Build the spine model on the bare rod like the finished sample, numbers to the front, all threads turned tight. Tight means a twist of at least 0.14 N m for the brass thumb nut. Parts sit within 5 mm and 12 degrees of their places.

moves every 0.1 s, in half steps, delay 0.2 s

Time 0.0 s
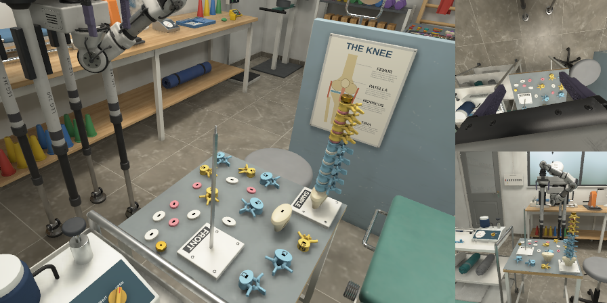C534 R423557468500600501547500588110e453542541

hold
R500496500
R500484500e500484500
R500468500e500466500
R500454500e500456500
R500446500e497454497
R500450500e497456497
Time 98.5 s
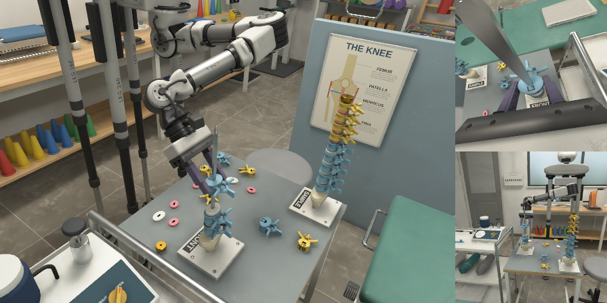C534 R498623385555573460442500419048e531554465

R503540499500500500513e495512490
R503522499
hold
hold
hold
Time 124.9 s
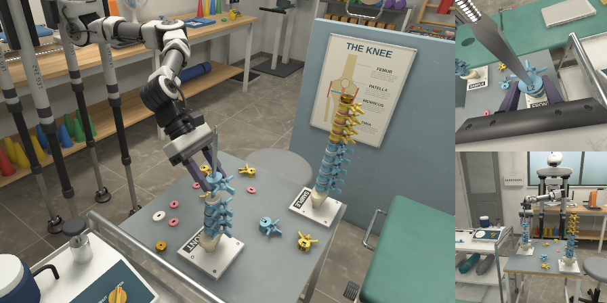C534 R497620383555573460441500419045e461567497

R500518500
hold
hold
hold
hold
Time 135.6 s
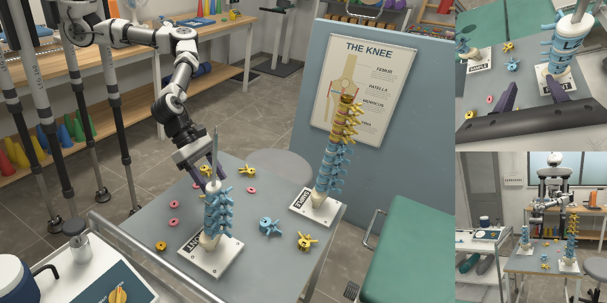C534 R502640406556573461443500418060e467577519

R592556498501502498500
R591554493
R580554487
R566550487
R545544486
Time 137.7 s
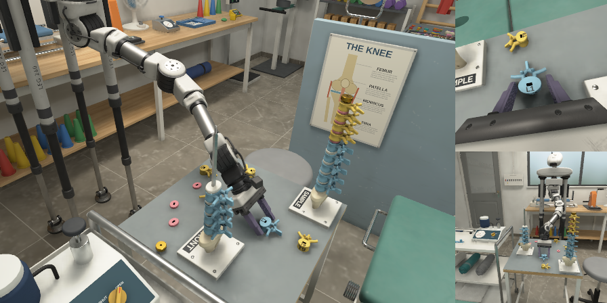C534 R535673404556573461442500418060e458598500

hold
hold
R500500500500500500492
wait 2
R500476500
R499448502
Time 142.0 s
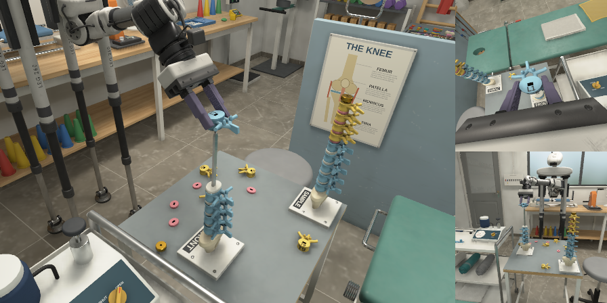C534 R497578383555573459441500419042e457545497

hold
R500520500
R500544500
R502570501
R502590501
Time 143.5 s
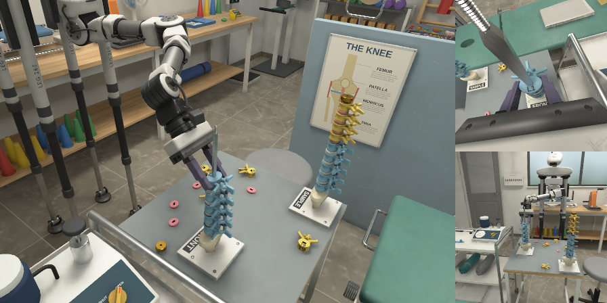C534 R497616383554573459440500420042e461563498

hold
hold
hold
R481492512
R459488528500498500493
R444500546500494500500e510474533
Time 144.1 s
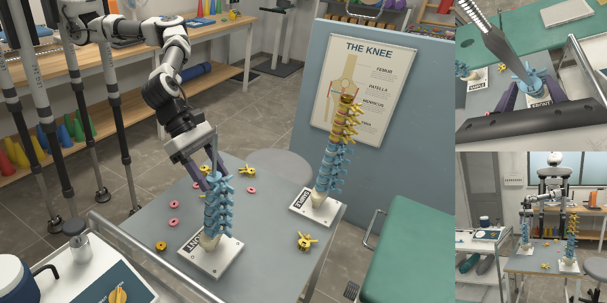C534 R496615384554573459440499420056e461562499

R438520557502488501500e510486533
R442546563502482501500e510506527
R450568565500478500500e509518518
R454582565500476500500
R459582564502476501500
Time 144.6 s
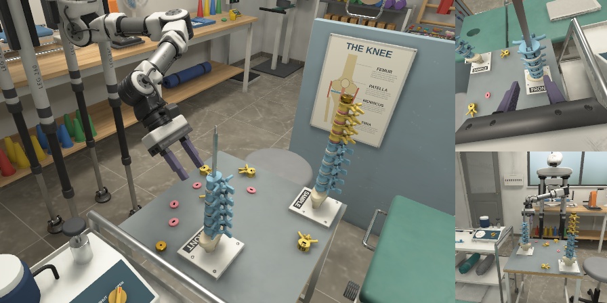C534 R481623399559573466450500413049e464561506

R461584563502476501500
R462586561500476500500
R465588560500478500500
R467588559502478501500
R476584551502478501500
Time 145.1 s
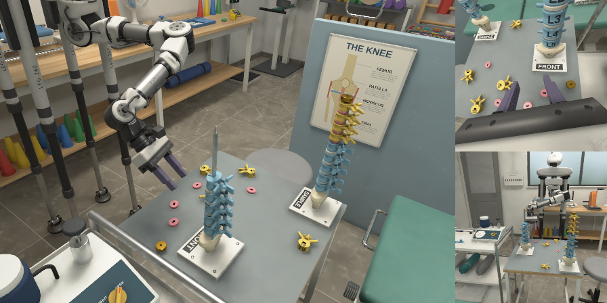C534 R471645416565573479470500405049e465572508

R484578541500480500500e494542492
R495562526500488500500e496530494
R502544513500494500500e496528499
R502522505e498514499
R501506503e499502497
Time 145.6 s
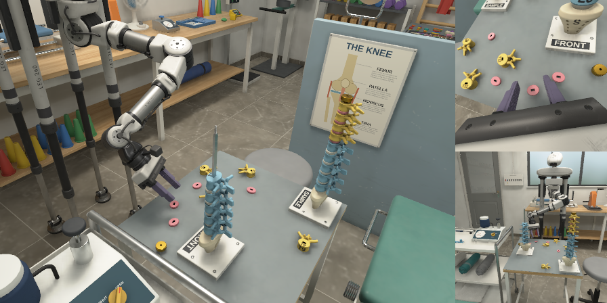C534 R467663425567573489484500401049e464583507

R500500500
hold
R500504500
R499522502500498500500
R499542502
R499544502
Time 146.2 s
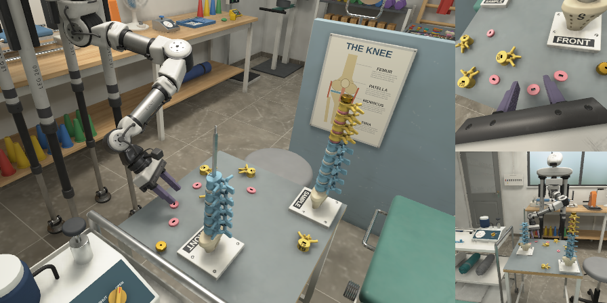C534 R467665425567573489484500401049e464584506

R498532499
R498516499
R500506500
R502500501
R500500500500500500479
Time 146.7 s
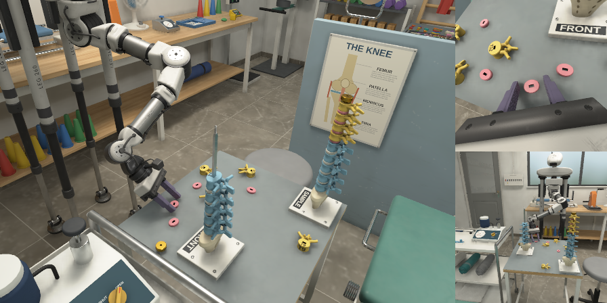C534 R467673426567573490485500401049e462589505

R500498500
hold
hold
hold
hold
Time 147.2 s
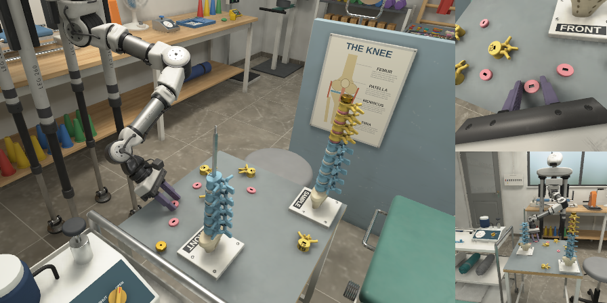C534 R467673426567573490485500401032e462589505

R500500500500500500495
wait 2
R501476498
R500448494500502500500
R505424480500506500500
R509412463500510500500
R511406449500514500500
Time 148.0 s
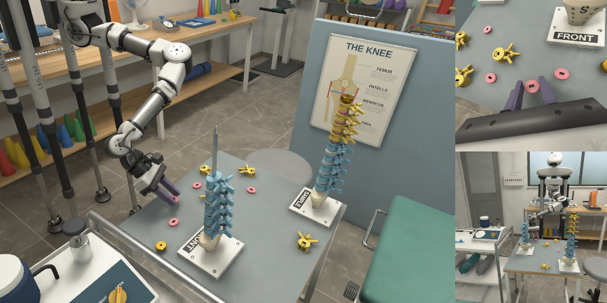C534 R468663424567573488483500401032e464583506

R511406443500514500500
R514406441500514500500
R514408439500514500500e494444485
R516408440500514500500
R514408439500514500500
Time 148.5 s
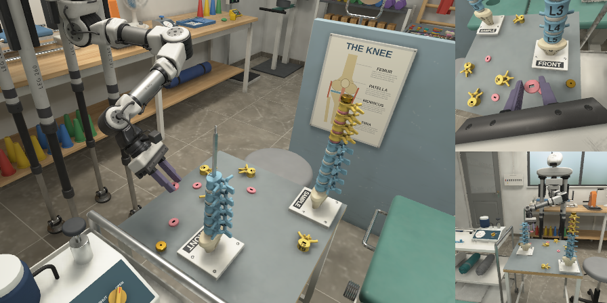C534 R471638409565573480471500404032e463569503

R514408439500514500500
R516408440500514500500
R516408440498514499500
R518408441498514499500
R518410441500514500500
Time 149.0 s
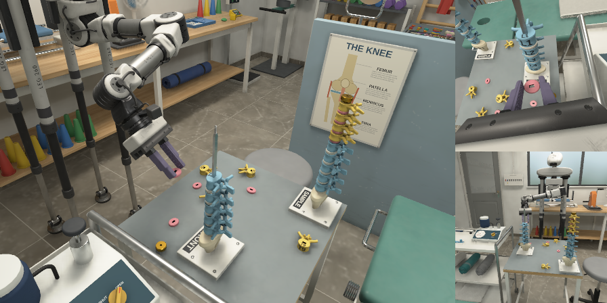C534 R475614393562573472459500409032e460558497

R520408443500514500500
R520408443498514499500
R521408446498514499500
R521416452500512500500
R520424460500510500500
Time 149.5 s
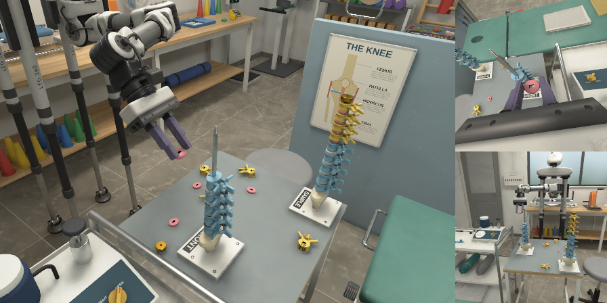C534 R480592379558573465448500414032e455552491

R519440475499508497500
R517458489
R511478498500500500500
hold
hold
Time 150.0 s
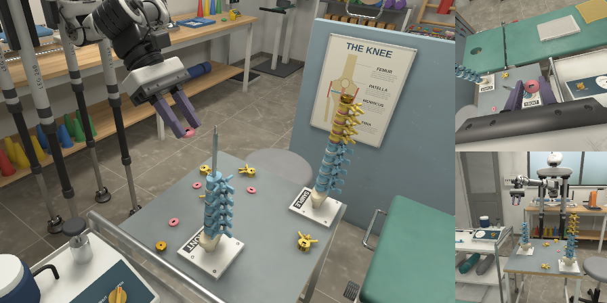C534 R485576371556573461442500418032e449546484

hold
R521500520
R539500539
R551500549
R548502546
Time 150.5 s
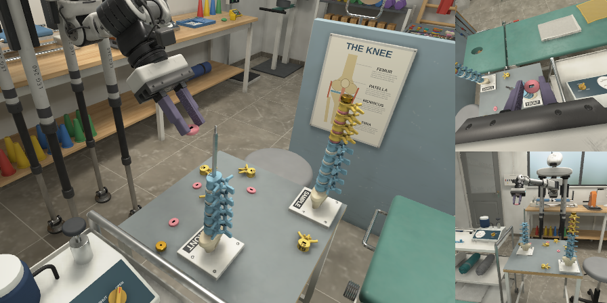C534 R489575375556573461443500418032e452546488

R537502534
R523504520
R509508510
R503514503
R500516500
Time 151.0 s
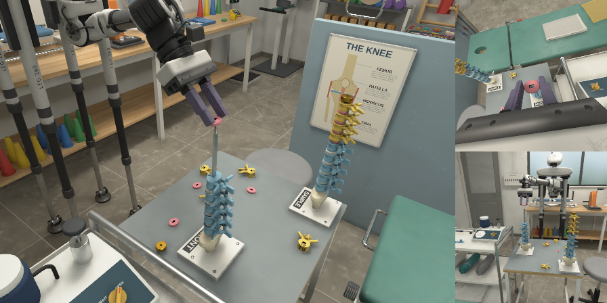C534 R497576383556573461443500418032e456547495

R500516500
hold
R500504500
hold
hold
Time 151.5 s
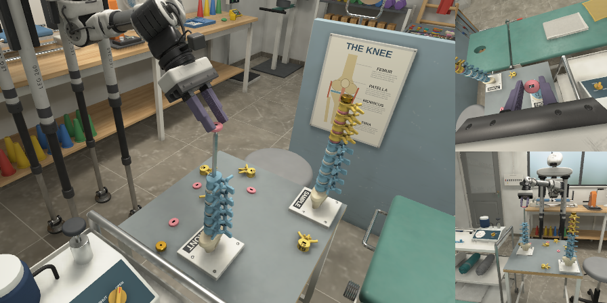C534 R497579383556573461443500418032e457548496

R500516500
R500536500
R500558500
R500572500
R500580500
R500582500
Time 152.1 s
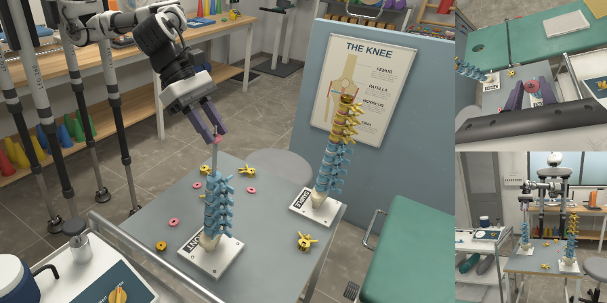C534 R497590383556573461443500418032e458553496

R500572500
R500558500
R500542500
R500528500500500500514
R500514500
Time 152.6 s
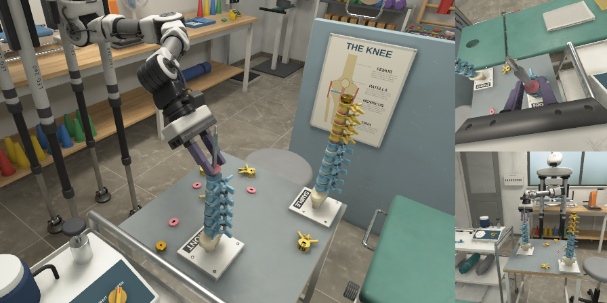C534 R497608383556573461443500418032e460561497

hold
hold
hold
hold
R481494512
R461486529500502500510
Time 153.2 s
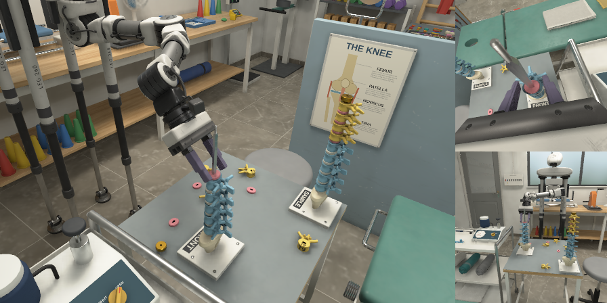C534 R497609383556573461443500418046e460562497

R455482552500510500500
R461486569500518500500
R480498582500528500500e529488607
R499512589502536501500e525496625
R512520593502538501500e518506627
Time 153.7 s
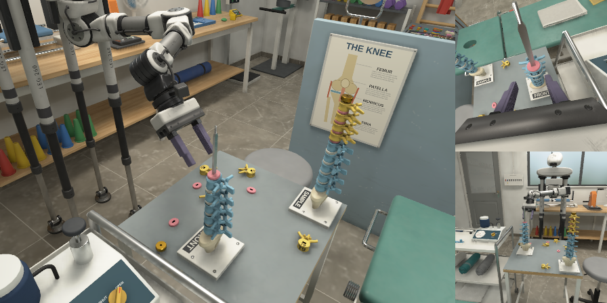C534 R488606397551573454433500426056e466558515

R515526592500540500500
R516534588500540500500
R518544584501538503500
R516554577501538503500
R514564570500538500500
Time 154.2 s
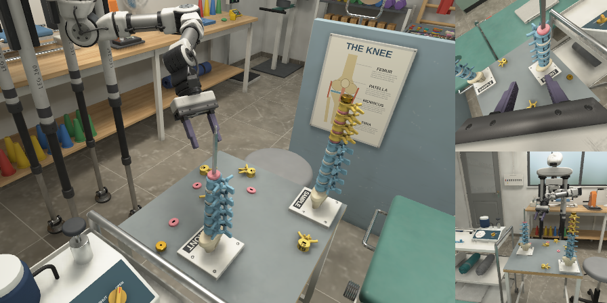C534 R492614421531573440411500454056e468562547

R511572559500538500500
R510580550502538501500
R507588541502540501500
R505592534501540498500
R503594522501540498500
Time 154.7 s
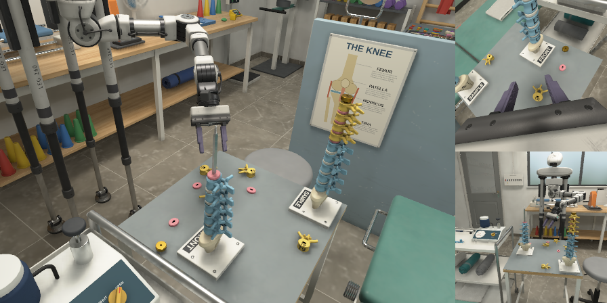C534 R494631435511573433401499484056e465573561

R499596515503538499500
R497592503502536501500
R497584497500534500500
R495566490501524498500
R495546490501512498500
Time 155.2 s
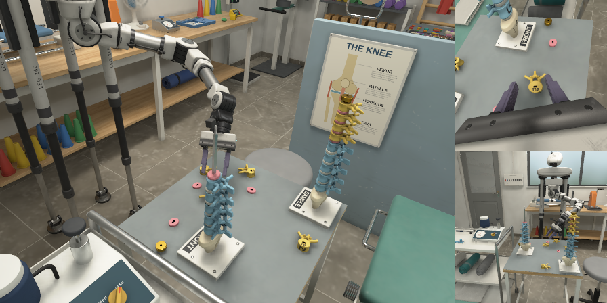C534 R495658439485573433402499522056e462598557

R496524492
R501508498500502500500
hold
hold
hold
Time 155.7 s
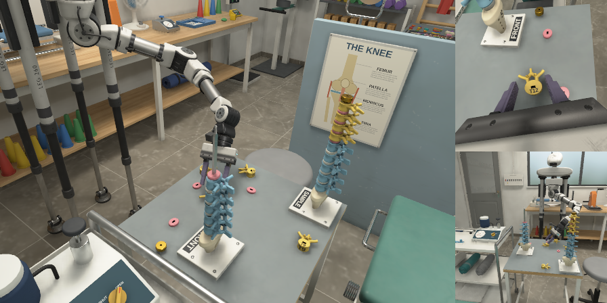C534 R494664437481573434404500528056e462602553

hold
R498520499
R496538499
R496540499
R500528500
R500514500
hold
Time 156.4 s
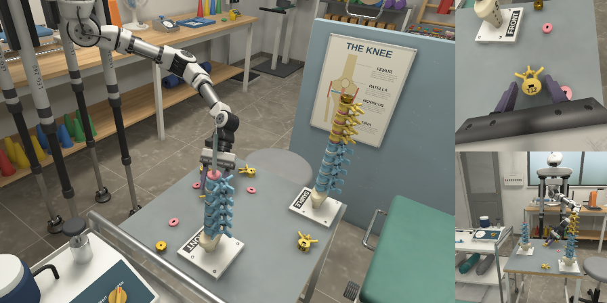C534 R493671437481573434404500528056e460606552

hold
R499500502500500500479
hold
hold
hold
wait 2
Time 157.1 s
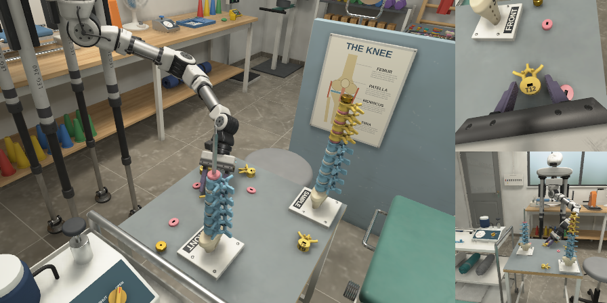C534 R493672437481573434404500527050e460606552

R500500500500500500492
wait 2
R501476498500498500500
R501448498500494500500
R492422497500482500500
R483408494500472500500
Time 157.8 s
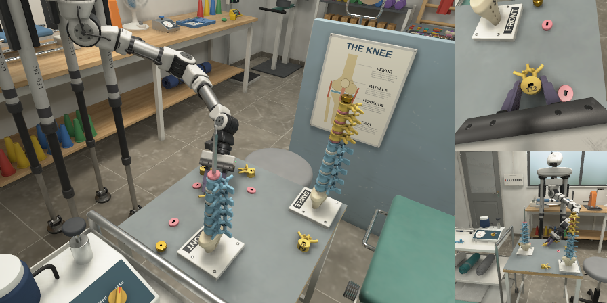C534 R493668437482573434403500526039e461603554

R477400488500466500500
R472398482498464499500e514406522
R474398476497464501500e512404508
R480398472497462501500e514412490
R488398466499462502500e509424480
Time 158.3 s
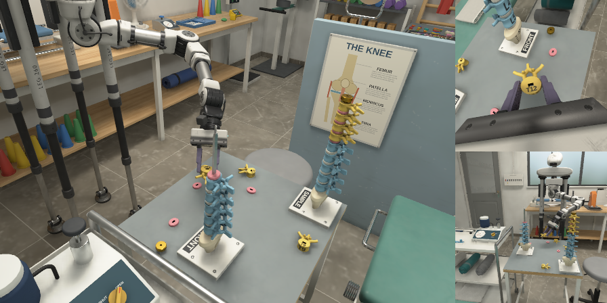C534 R488644434501573432400501499039e465580561

R497400461499462502500e508432465
R509402456499462502500e508438452
R516404453500462500500e507446443
R526404450498462499500
R528410448498462499500
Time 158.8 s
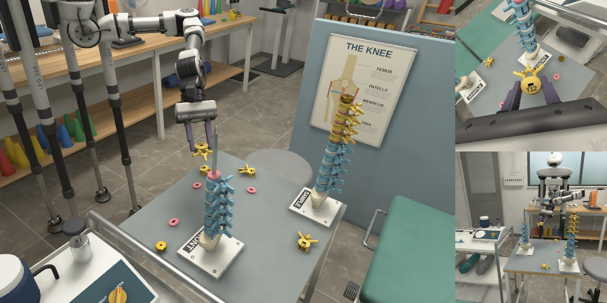C534 R487617424524573436406500465039e467562550

R535412447498462499500
R538414445500462500500
R538416445500464500500
R535418447500464500500
R532424450498466499500
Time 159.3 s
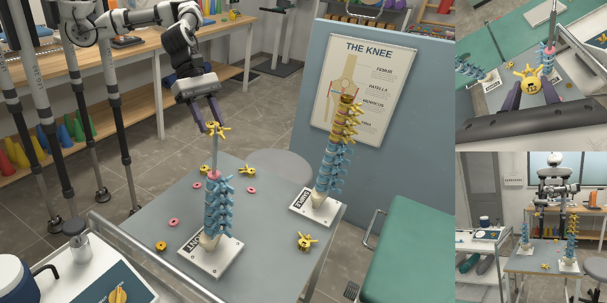C534 R496594410544574448424500435039e466549529

R526432454498470499500
R517448463501482498500
R508464475501492498500
R504480489
R501494496
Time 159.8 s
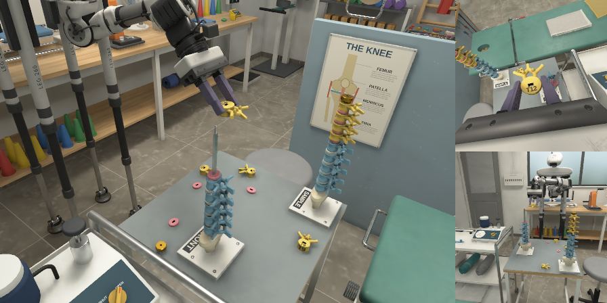C534 R503576398555574461442500419039e461542511

hold
hold
hold
R491500478
R480498453
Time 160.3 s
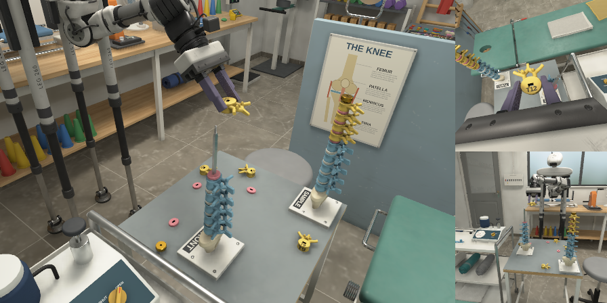C534 R503575397556573461442500418039e460542510

R474500440500502500500
R477500443
R485500459500502500500
R490502473
R496508488498502499500
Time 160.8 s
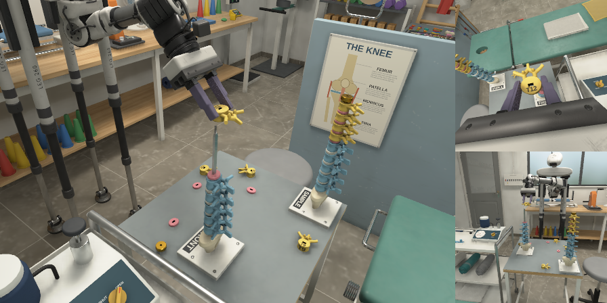C534 R498575385555573460442500419039e456543497

R499512497
R500514500
R500514500
R500510500
hold
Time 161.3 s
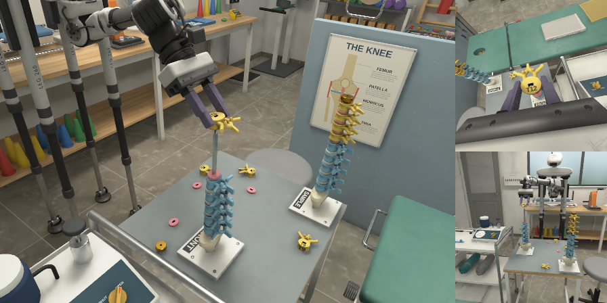C534 R497578383555573459441500419039e456545497

hold
hold
R500524500
R500548500
R500574500
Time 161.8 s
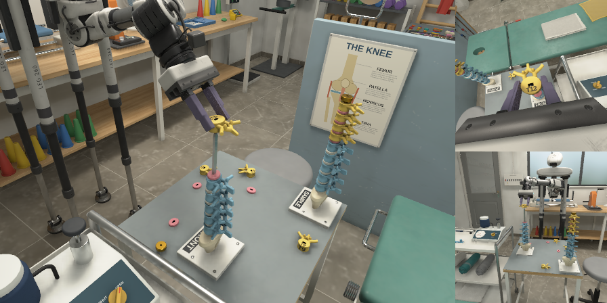C534 R497580383555573459441500419039e456546497

R500588500
R500590500
R500578500
R500558500
R500540500500500500513
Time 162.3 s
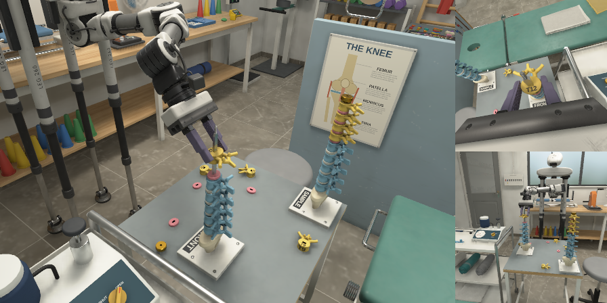C534 R497601383555573459441500419039e459555498

R500520500
hold
hold
hold
hold
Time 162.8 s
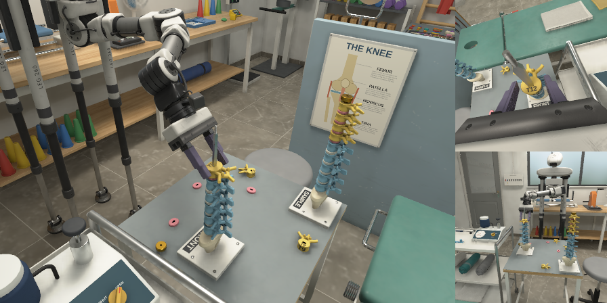C534 R497607383555573459441500419052e460558498

R481492512
R459490528500500500497
R444504540e511478536
R440528545
R445560542
R453584539
